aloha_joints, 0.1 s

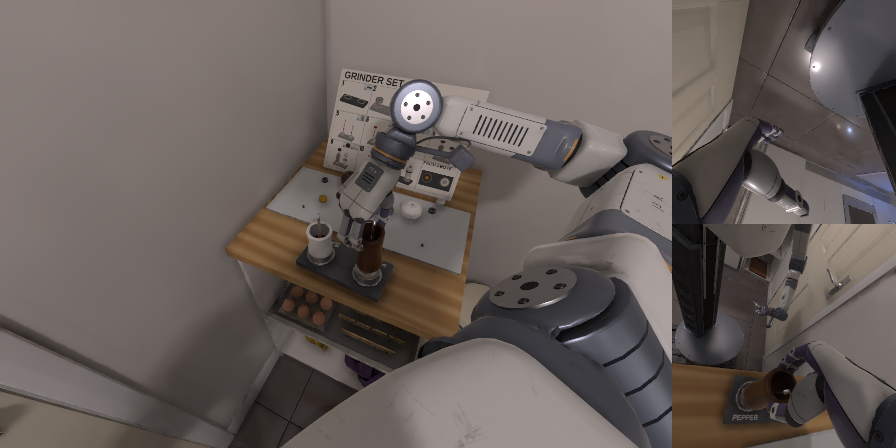R joints 37 85 -28 127 117 -81 -53, 344 -296 1031, 1 -11 -99, -5 99 -11, 45, tips 15 15 124, 24 76 125, 6 75 125, -10 43 56, -22 42 51. L joints 20 33 -83 80 58 -92 70, 118 216 583, -98 2 -21, -20 -46 87, 96, tips 15 12 123, 21 -106 124, 4 -106 125, -13 -107 122, -28 -104 102. Torso joints 702. Base. Head -37 47. Camera 114 -48 1413, 55 -41 -73, -60 -80 0
[0.342, 0.582, -1.442, 1.404, 1.012, -1.605, 1.221, 1.00, 0.015, 0.012, 0.123, 0.021, -0.106, 0.124, 0.004, -0.106, 0.125, -0.013, -0.107, 0.122, -0.028, -0.104, 0.102, 0.646, 1.483, -0.489, 2.213, 2.035, -1.416, -0.924, 0.47, 0.015, 0.015, 0.124, 0.024, 0.076, 0.125, 0.006, 0.075, 0.125, -0.010, 0.043, 0.056, -0.022, 0.042, 0.051, 0.702, 0.000, 0.000, 0.000, -0.645, 0.820]

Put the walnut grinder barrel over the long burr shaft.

[0.342, 0.582, -1.442, 1.404, 1.012, -1.605, 1.220, 1.00, 0.015, 0.012, 0.123, 0.021, -0.106, 0.124, 0.004, -0.106, 0.125, -0.013, -0.107, 0.122, -0.028, -0.104, 0.102, 0.635, 1.483, -0.496, 2.216, 2.023, -1.400, -0.930, 0.32, 0.017, 0.044, 0.117, 0.022, 0.060, 0.122, 0.006, 0.060, 0.121, -0.010, 0.043, 0.055, -0.021, 0.042, 0.051, 0.702, 0.000, 0.000, 0.000, -0.645, 0.820]
